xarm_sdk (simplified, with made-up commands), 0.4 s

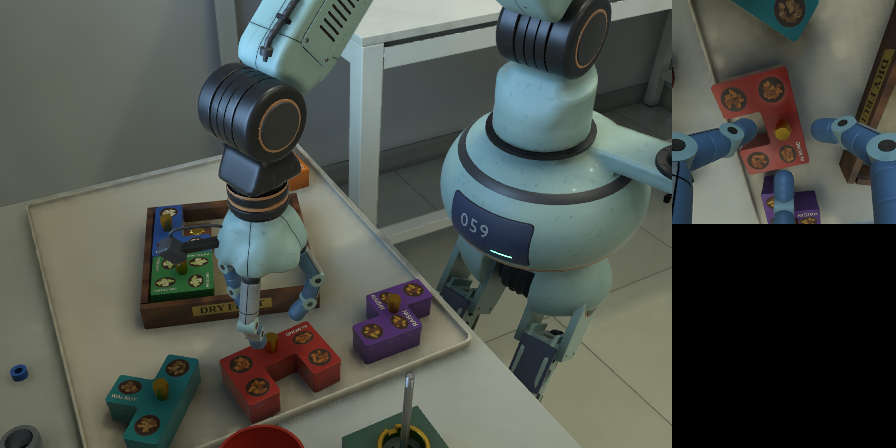R 513 -7 93, 0 -1 -100, -84 -55 0, 50, tips 0 -33 146, 28 16 146, -29 16 147. Base. Camera 857 438 623, -58 -57 -59, -70 71 0
arm.set_servo_cartesian([513.4, -6.9, 92.7, 179.7, -0.7, -56.9])
arm.set_gripper_position(299)
arm.move_thumb(0.0, -33.0, 146.5)
arm.move_index(28.5, 16.5, 146.3)
arm.move_middle(-28.6, 16.5, 146.7)
base.move(0.0, 0.0, 0.0)

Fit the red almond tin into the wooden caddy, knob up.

arm.set_servo_cartesian([513.7, -4.3, 86.6, 179.7, -0.1, -57.1])
arm.set_gripper_position(300)
arm.move_thumb(0.0, -33.8, 146.3)
arm.move_index(28.8, 16.9, 146.1)
arm.move_middle(-29.3, 17.2, 146.6)
base.move(-0.1, 0.0, 0.0)
